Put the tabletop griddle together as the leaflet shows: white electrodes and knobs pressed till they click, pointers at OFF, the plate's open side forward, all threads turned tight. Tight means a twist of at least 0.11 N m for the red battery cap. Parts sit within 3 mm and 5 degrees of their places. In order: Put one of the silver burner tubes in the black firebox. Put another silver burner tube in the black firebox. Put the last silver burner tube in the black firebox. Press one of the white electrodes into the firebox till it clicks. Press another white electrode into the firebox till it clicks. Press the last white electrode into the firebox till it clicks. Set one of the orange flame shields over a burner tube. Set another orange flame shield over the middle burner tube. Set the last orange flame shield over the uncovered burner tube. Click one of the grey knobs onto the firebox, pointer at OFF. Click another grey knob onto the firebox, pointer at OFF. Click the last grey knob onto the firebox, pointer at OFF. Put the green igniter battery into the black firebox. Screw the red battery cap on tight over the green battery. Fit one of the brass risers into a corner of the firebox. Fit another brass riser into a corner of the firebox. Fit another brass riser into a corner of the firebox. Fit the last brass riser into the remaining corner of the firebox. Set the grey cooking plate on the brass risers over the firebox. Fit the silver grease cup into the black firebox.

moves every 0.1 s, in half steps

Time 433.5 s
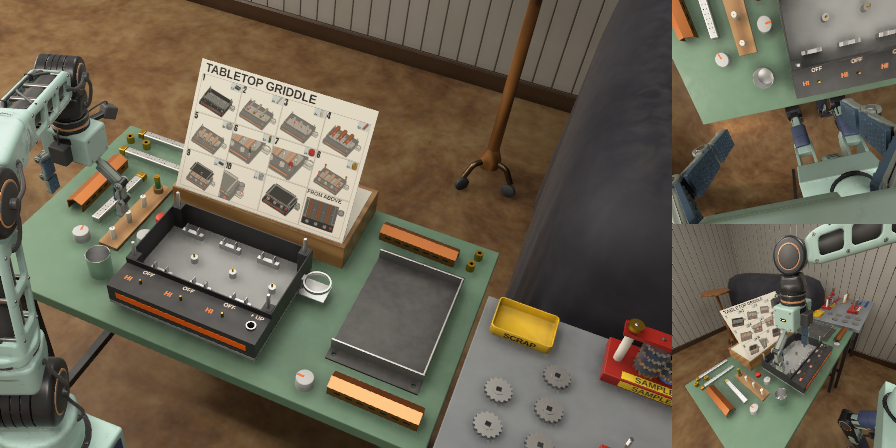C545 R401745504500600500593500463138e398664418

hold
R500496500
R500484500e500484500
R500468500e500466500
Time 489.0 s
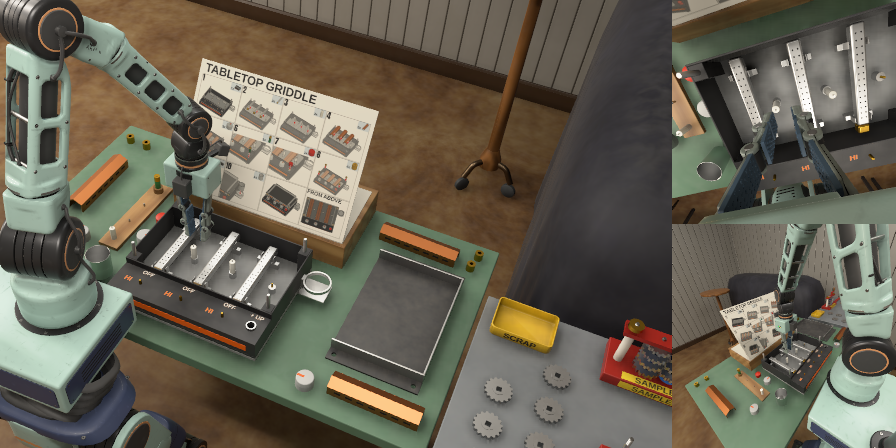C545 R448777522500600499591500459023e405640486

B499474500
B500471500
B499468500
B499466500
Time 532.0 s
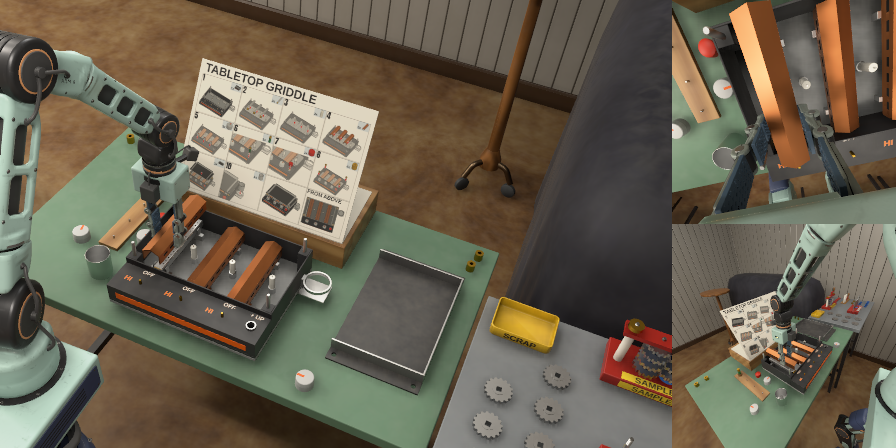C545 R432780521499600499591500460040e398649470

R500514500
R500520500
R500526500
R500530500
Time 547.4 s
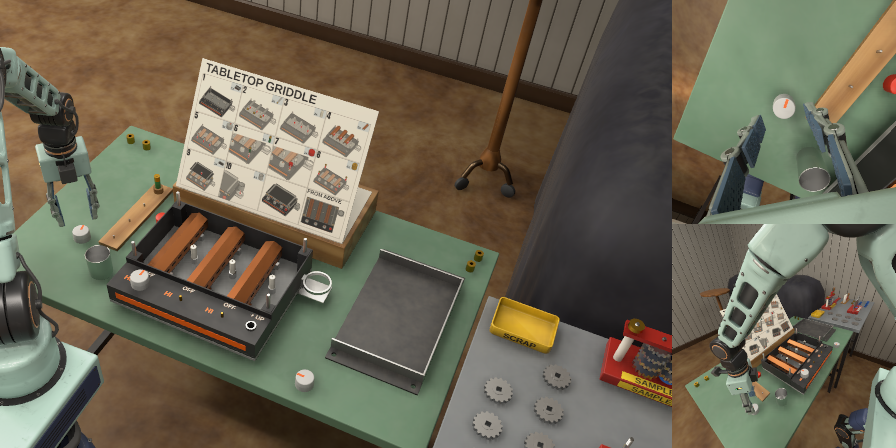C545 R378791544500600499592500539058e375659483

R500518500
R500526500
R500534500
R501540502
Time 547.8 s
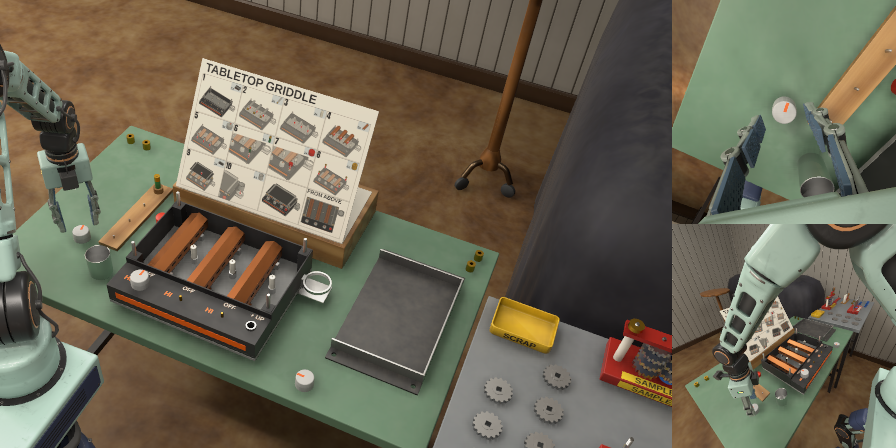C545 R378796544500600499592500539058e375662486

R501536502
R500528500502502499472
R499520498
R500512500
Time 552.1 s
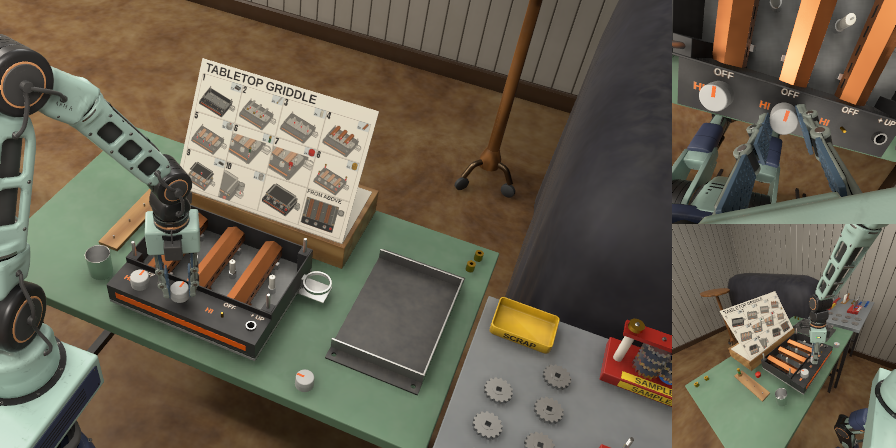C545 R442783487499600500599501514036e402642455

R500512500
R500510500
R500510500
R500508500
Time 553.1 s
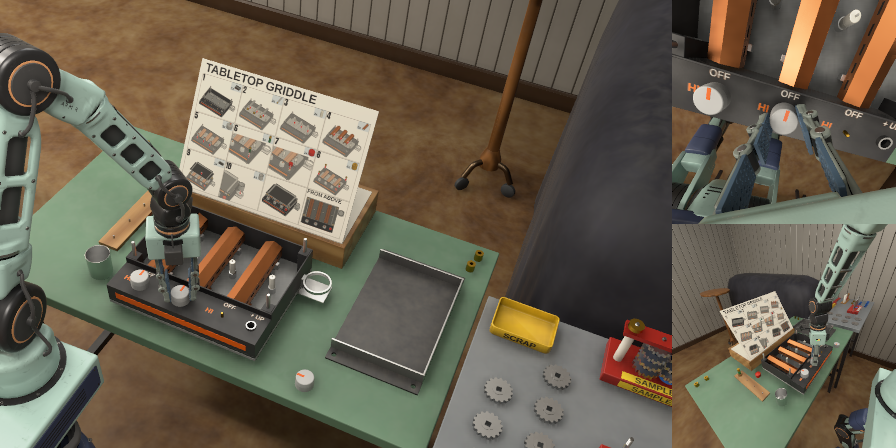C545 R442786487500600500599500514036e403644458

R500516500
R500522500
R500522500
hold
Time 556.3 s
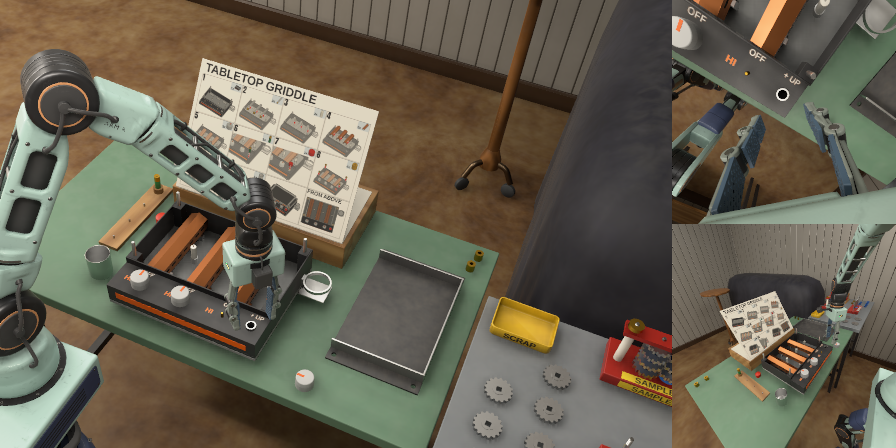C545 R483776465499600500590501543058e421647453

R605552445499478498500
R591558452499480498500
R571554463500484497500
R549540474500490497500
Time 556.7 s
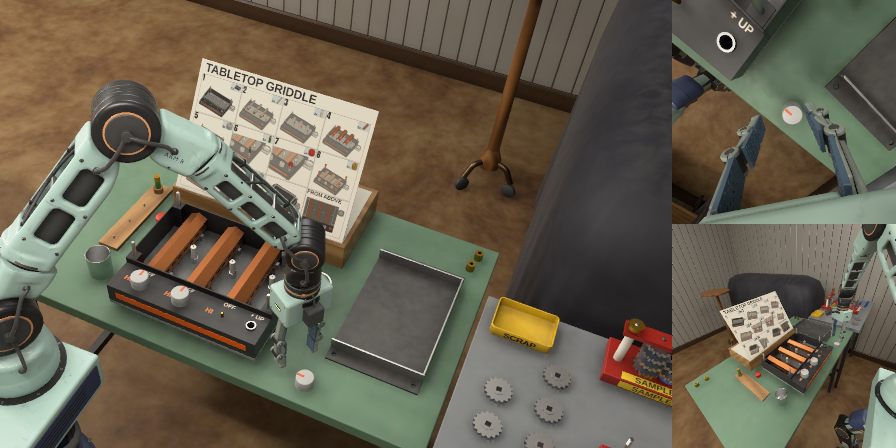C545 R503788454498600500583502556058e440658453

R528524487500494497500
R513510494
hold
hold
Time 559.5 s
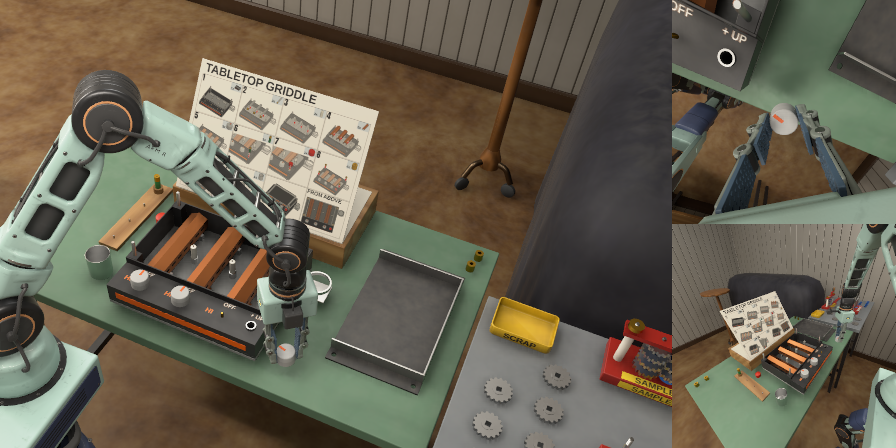C545 R494783454501600500598499521036e431652454

R427462525500568503500e428470514
R431480533500570503500
R436492541498570501500
R439498546500572500500
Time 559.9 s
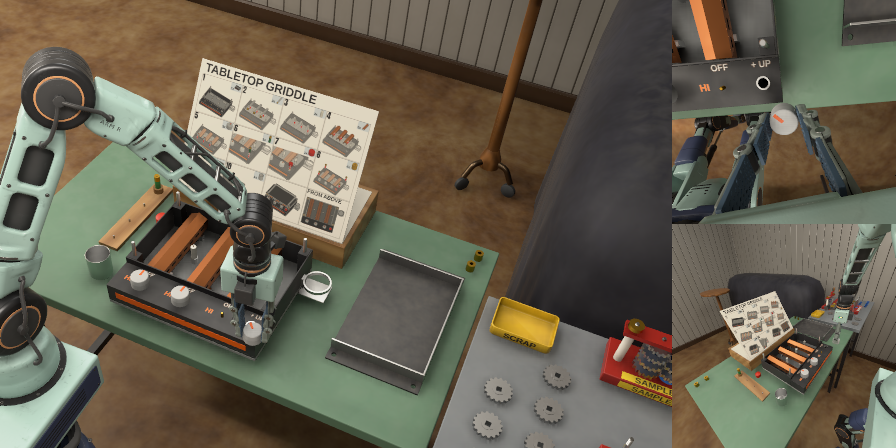C545 R479777461500600500595500469036e416646456

R443500551500570500500
R450500555501568502500
R459500553501560502500
R466502547500550500500
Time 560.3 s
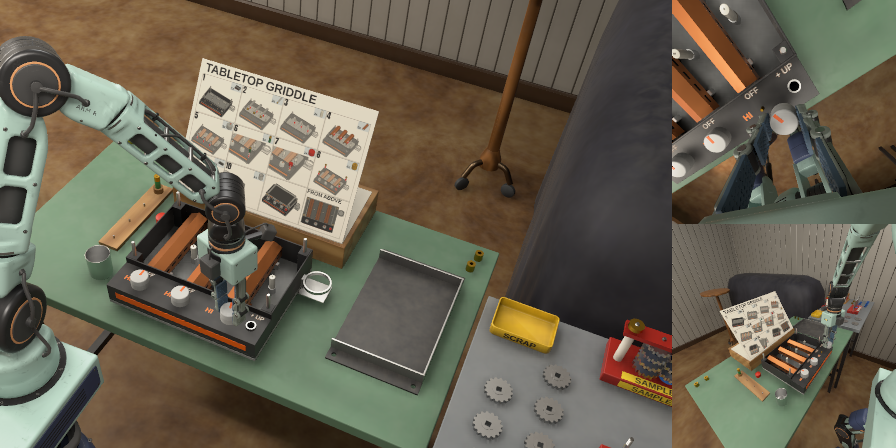C545 R468777472500600500569500428036e407646461

R475508539500538500500
R485516529501526502500
R494518515501512502500
R498516504500504500500
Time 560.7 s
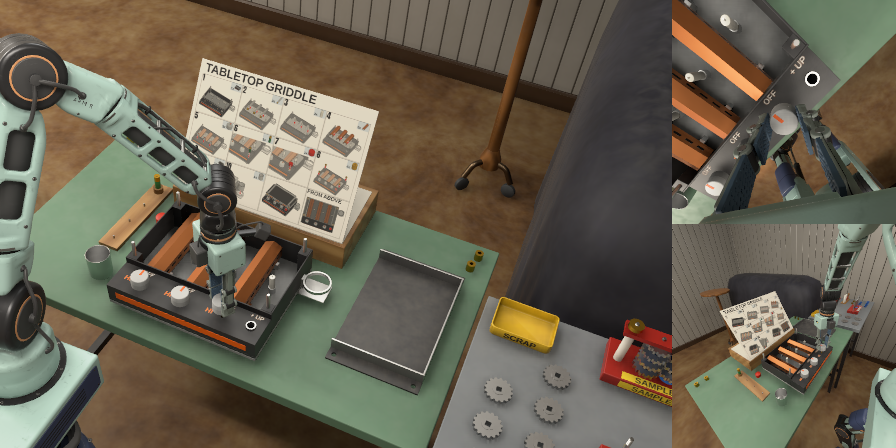C545 R464780478499600500553500415036e405647465

hold
hold
hold
R500502500
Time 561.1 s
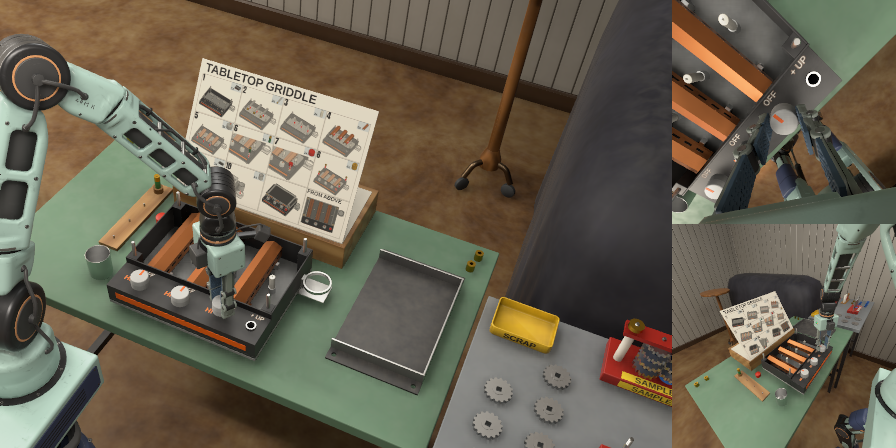C545 R464781478499600500553500415036e405648466

R499506498
R499508498
R500510500
R500510500
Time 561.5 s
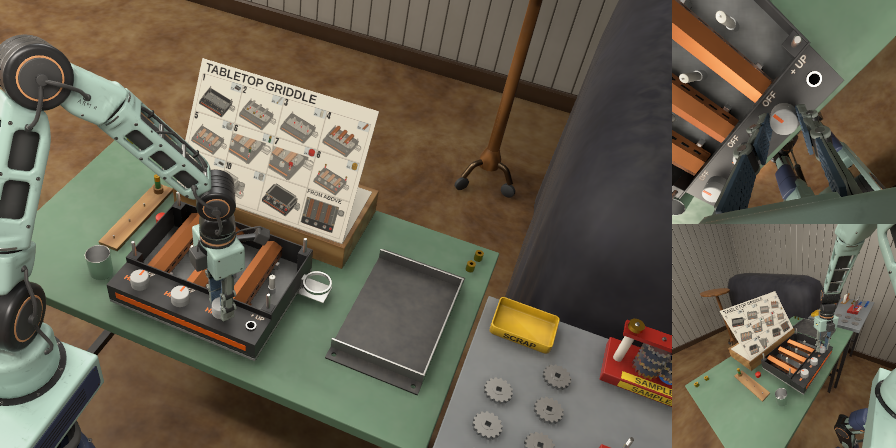C545 R464783478499600500553500415036e406648467

R502508499
R502508499
R500508500
R498508501
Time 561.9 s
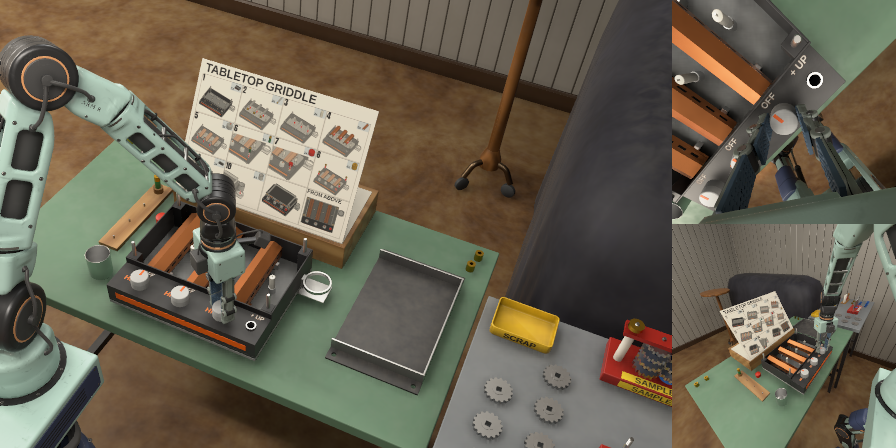C545 R464784478499600500553500415036e407649468

R500508500
R500508500
R500504500501500502500
hold
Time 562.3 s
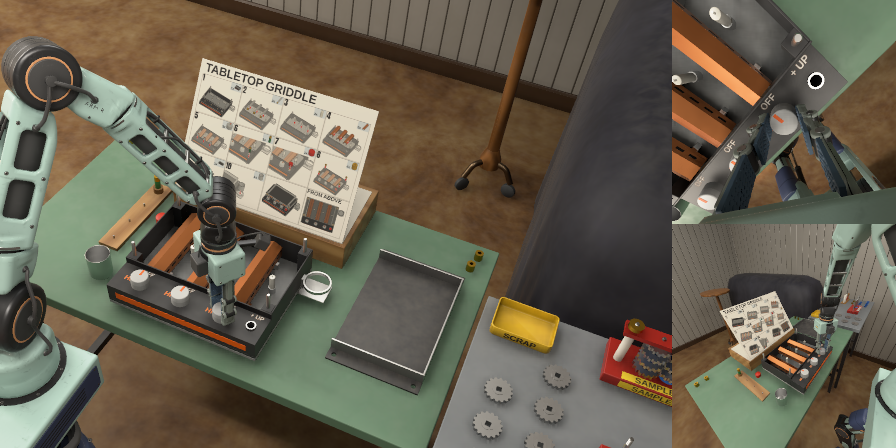C545 R464786478499600500553501415036e408650468

hold
hold
R500508500e499506511
R500514500
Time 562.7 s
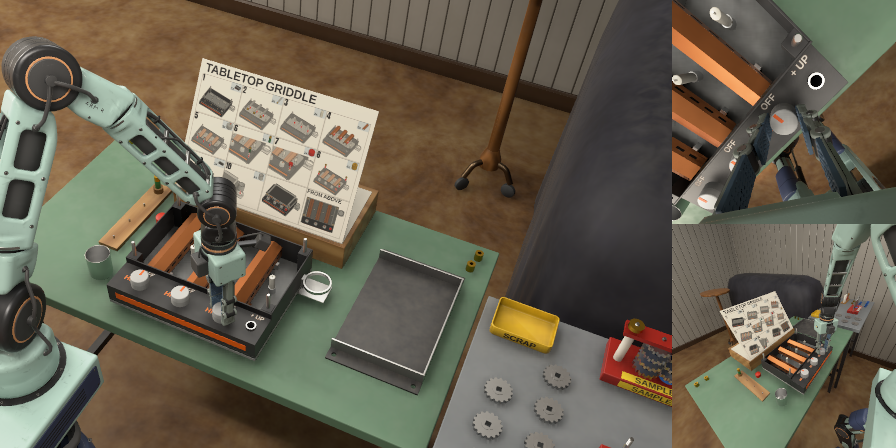C545 R464786478499600501553501415036e408650469

R498520501
R498524501
R498524501
hold
hold
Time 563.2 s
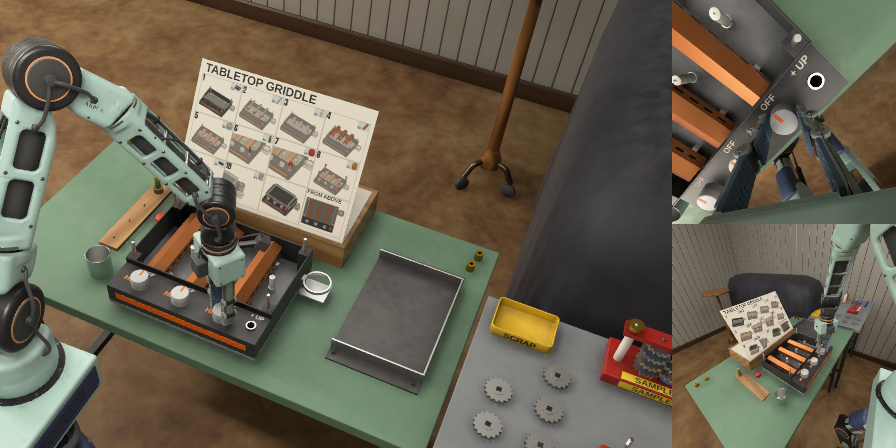C545 R464786478499600501553501415036e408650470

R498516501
R498508501
R498504501
R498498501
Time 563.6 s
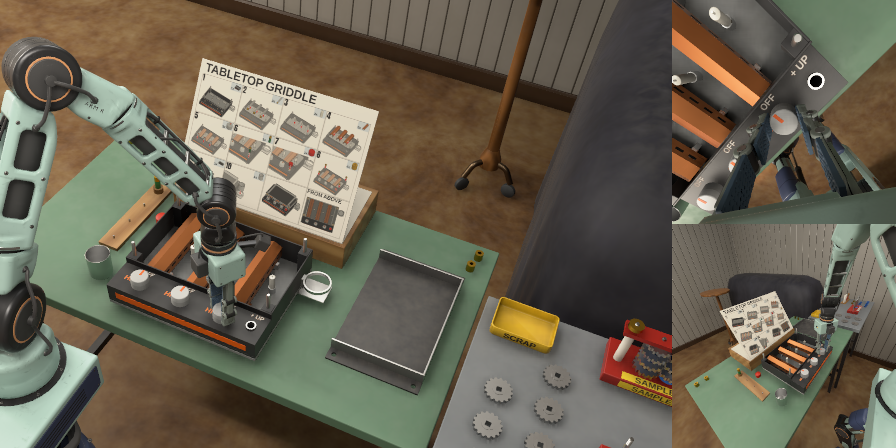C545 R464786478499600501553501415036e408650469

hold
hold
R498498501500500500512
hold
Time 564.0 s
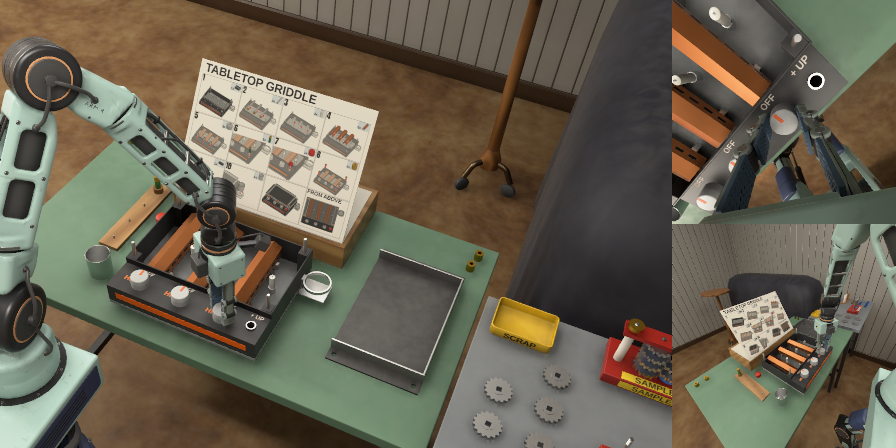C545 R464786478499600501553501415037e408650469

hold
hold
hold
hold
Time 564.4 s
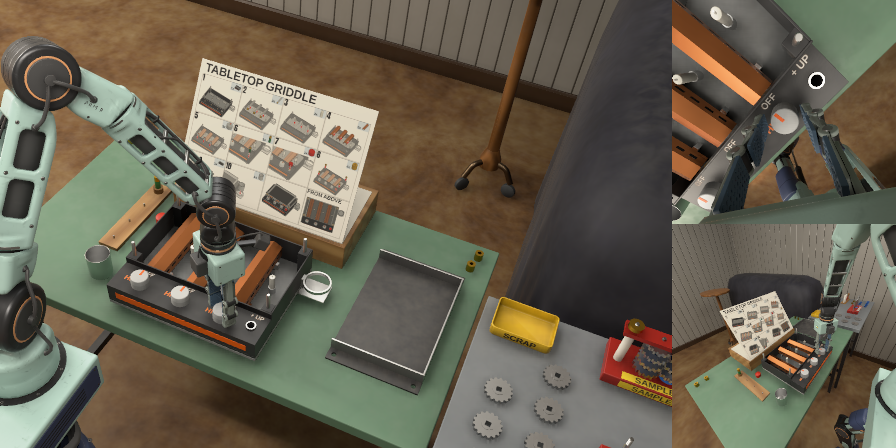C545 R464786478499600501553501415048e407650469

R500488500
R498474501500498500500
R491452508500494500500
R480436517500488500500
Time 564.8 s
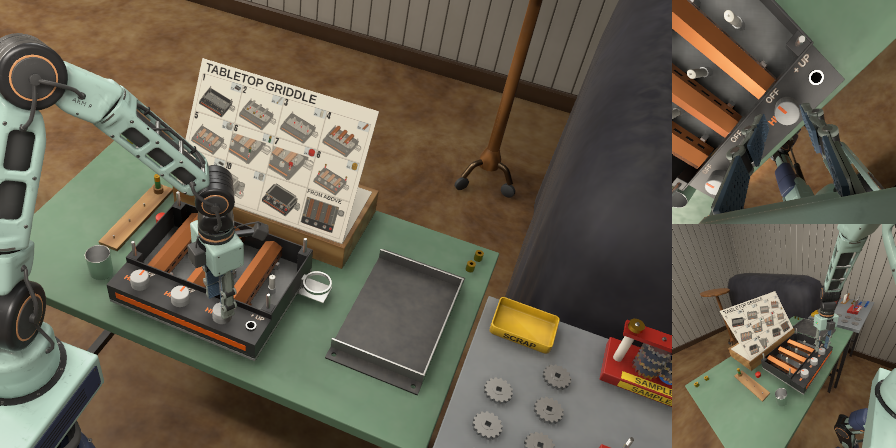C545 R463778479499600501555501417048e404647465

R463432531500478500500
R448442544498466501486
R431462561497454500500
R423482573500446500500
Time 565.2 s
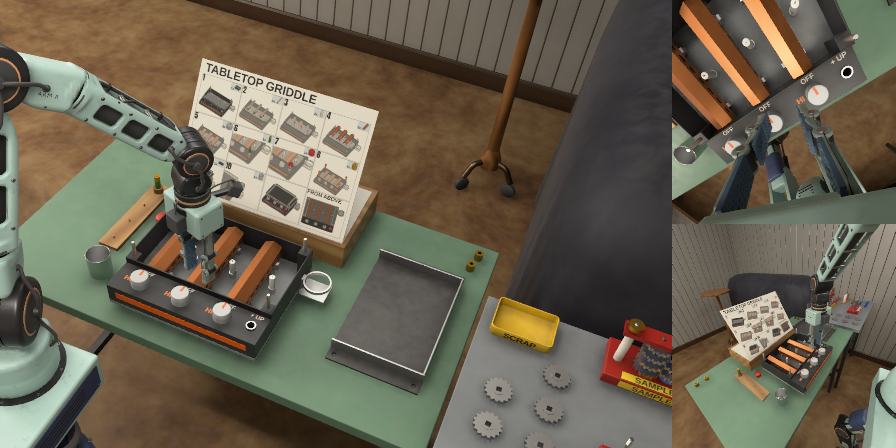C545 R450768490500600500577500436034e395641455

R421496583500442500500
R426500589498442501500
R428502595498440501500
R434500595501440502500e479514537
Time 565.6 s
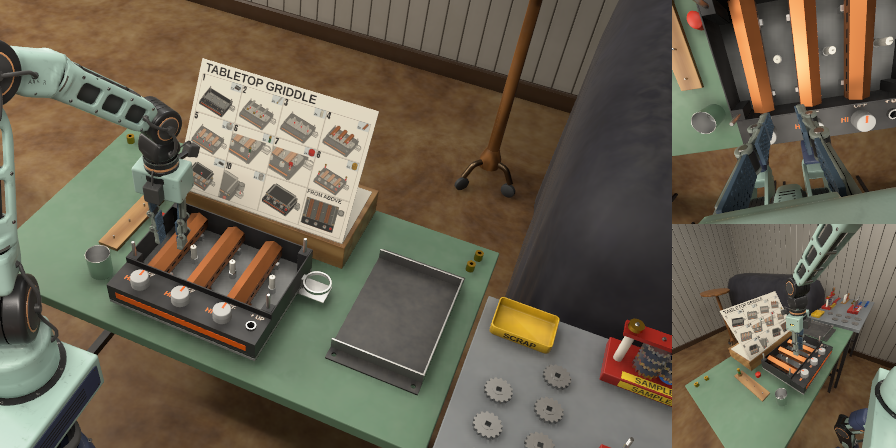C545 R435767509500600499597500475034e390642458

R438500597501438502500
R443500600501438502500
R452502604501440502500
R457500604501440502500
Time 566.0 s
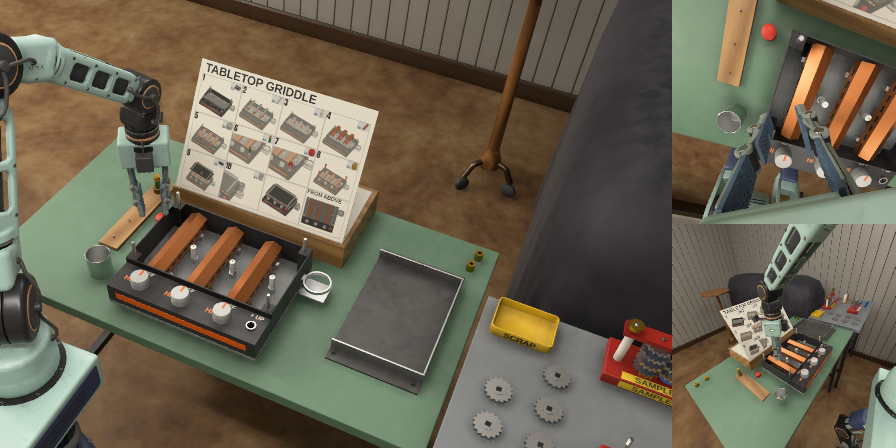C545 R423767531500600499598500521034e387647468

R462500610501438502500
R468502611501440502500
R477508612501440502500
R482514615503440500500
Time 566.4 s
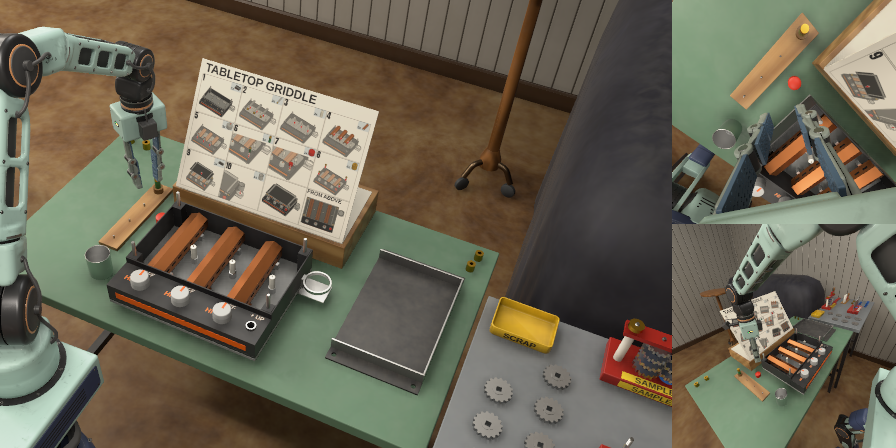C545 R417768555500600498578501562034e388657482

R486530614503442500500e514572575
R491546610503446500500e515584576
R496556595503454500500e518586568
R502554577503464500500
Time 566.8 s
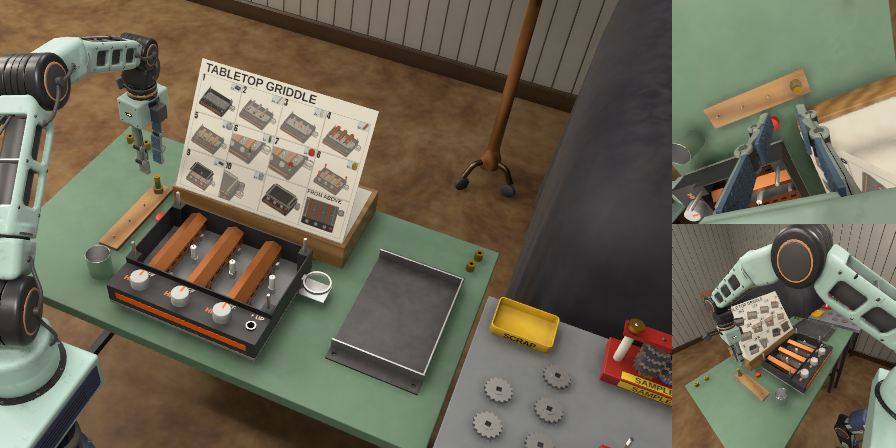C545 R415777577500600498549501587034e391674498

R503540553503476500500
R503524531503486500500
R503510513503494500500
hold
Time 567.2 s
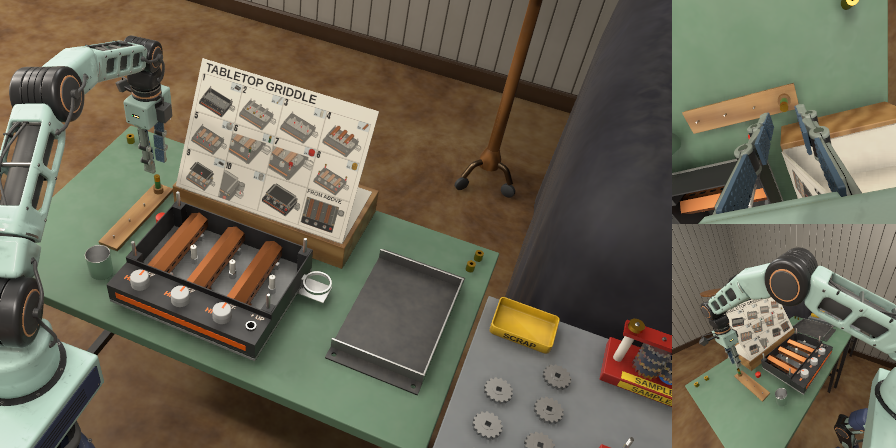C545 R415782583500600499541501591034e394684504

hold
hold
R500504500
R500508500
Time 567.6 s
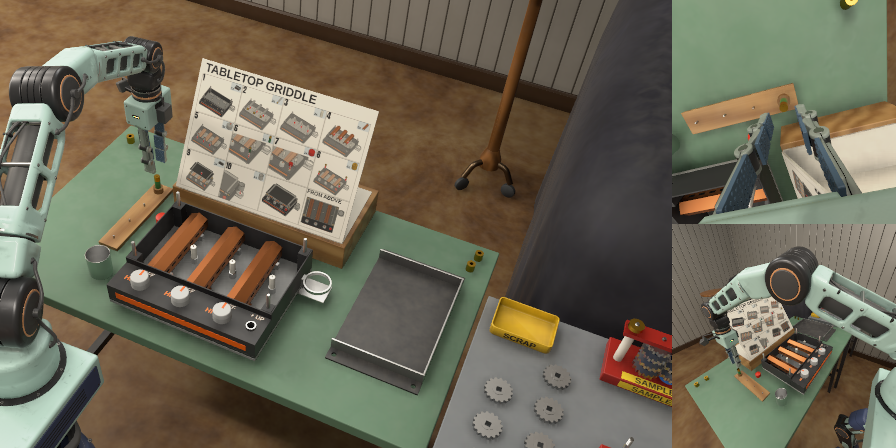C545 R415782583500600499541501591034e394684504

R500516500
R500522500
R498530501
R498534501
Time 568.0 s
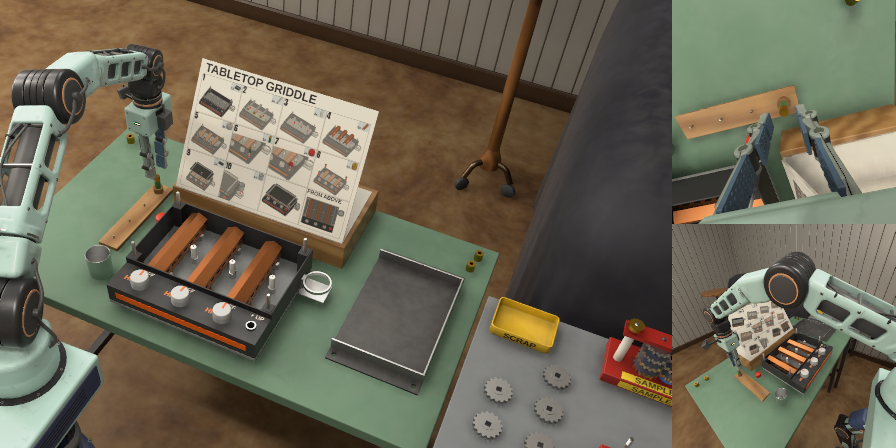C545 R415788583500600499541501591034e394686505

R498532501
R499526498500500500475
R499518498
R500510500
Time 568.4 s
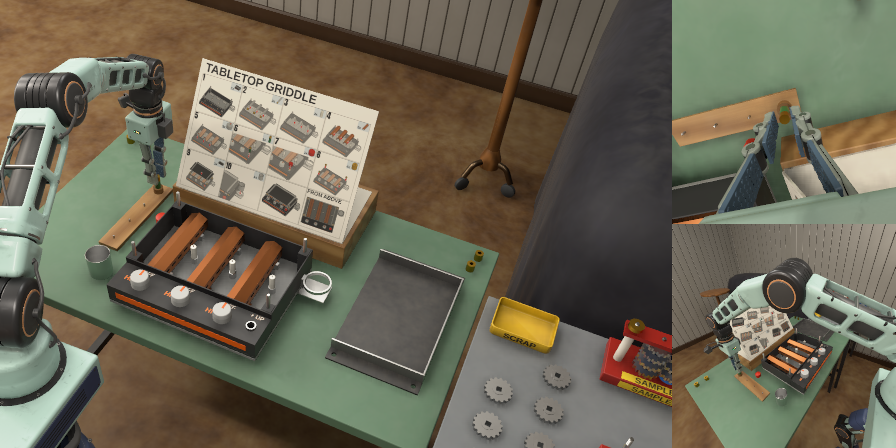C545 R415793583500600499541501591014e394688506

R500504500
hold
R500502500500500500495
hold
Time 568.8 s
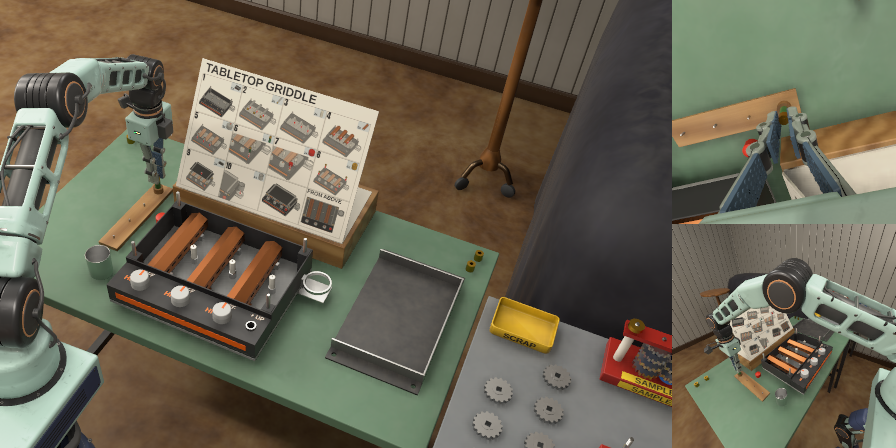C545 R415793583500600499541501591012e394688506

hold
R500490500
R500476500
R502450499
R502428493500502500500
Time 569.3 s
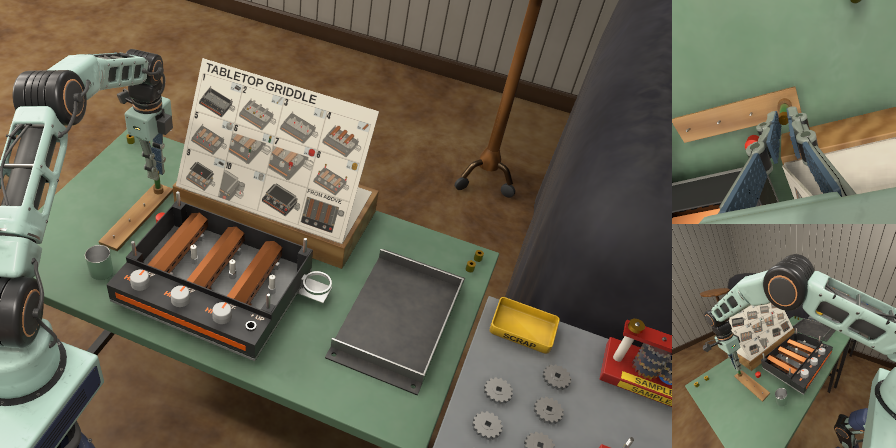C545 R415788583500600499541500591012e394686505

R508414475500508500500
R515408456500516500500
R523408431500526500500e488416442
R532412410497534500500
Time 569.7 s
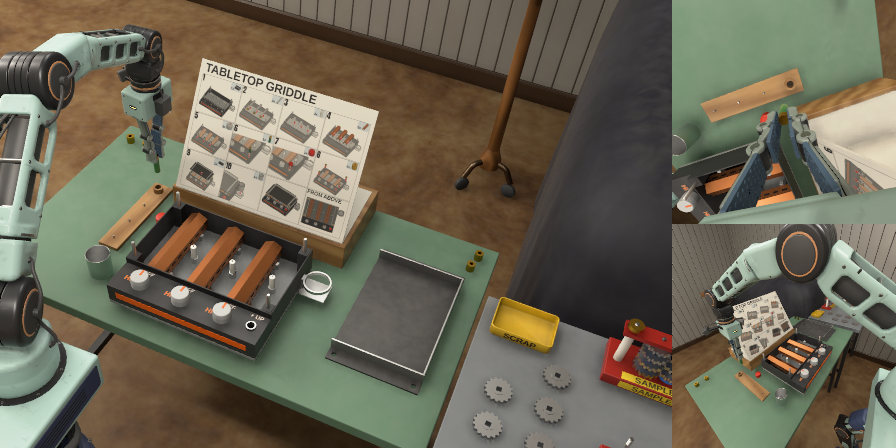C545 R418769574500600501551499586012e393670495

R539430394497538500500
R546450385497542500500
R550474382498544501500
R552490385497544500500
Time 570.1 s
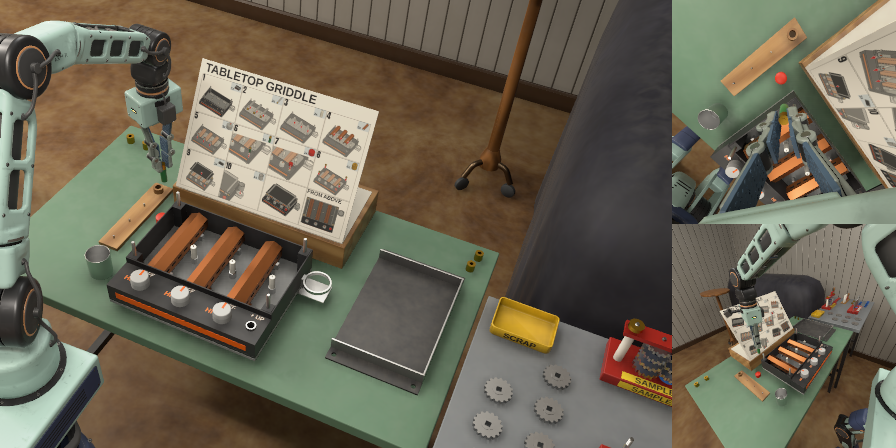C545 R427757550500600501575500566012e392653477

R556498387497544500500
R558500386497546500500
R560500389497544500500
R563500389497544500500
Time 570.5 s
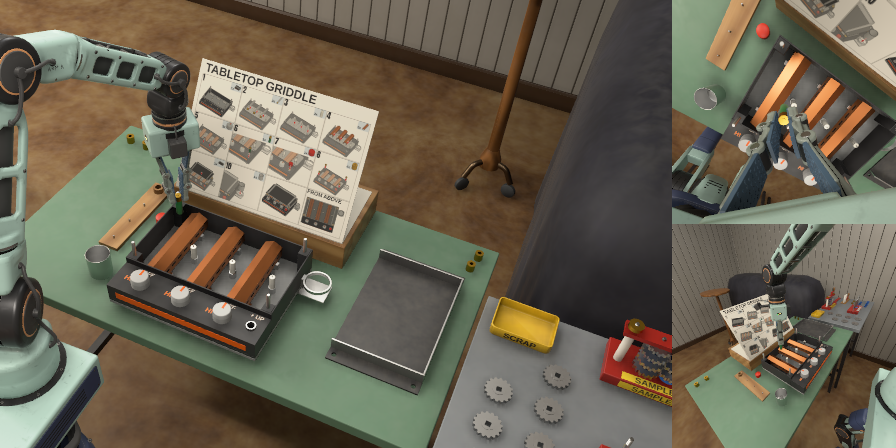C545 R439757525500600500593500538012e394645463

R566500392500544500500
R570500394500546500500e510484463
R571500395497544500500
R572502400497542500500
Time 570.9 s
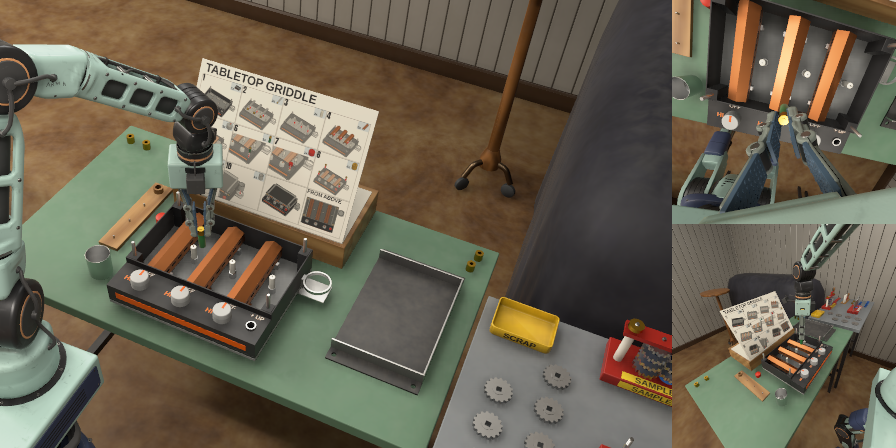C545 R454757502499600500600501505012e397641454

R576508401499544498500
R579520402499544498500
R573538412497538500500
R564552424499534498500
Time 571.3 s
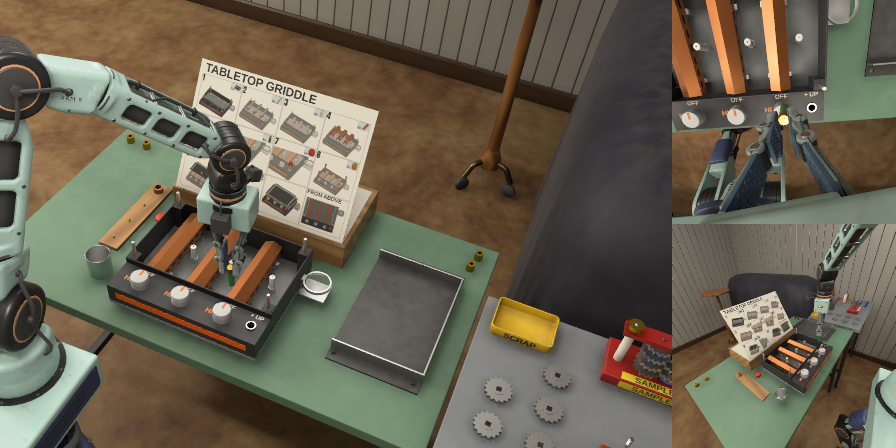C545 R470762481499600500596501474012e404642454

R552558443499526498500
R537554461499518498500
R520540480499510498500
R505524493e509510516
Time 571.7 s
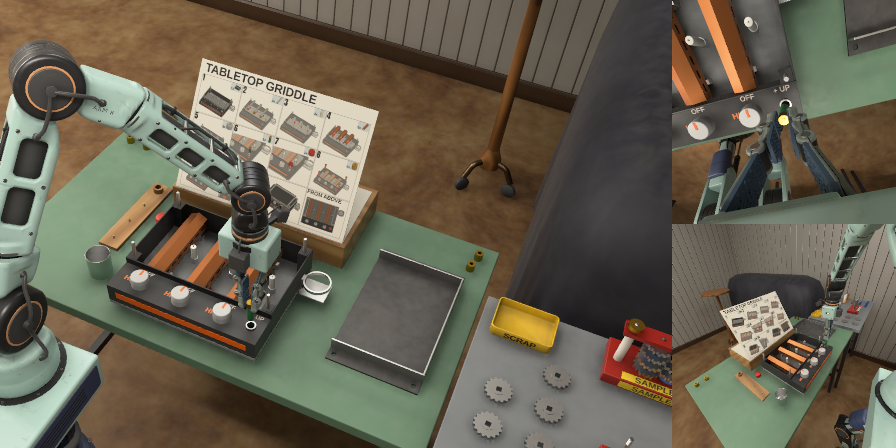C545 R478773472499600500591501459012e413647461

R500510497
hold
hold
R500500500
R500504500501500502500
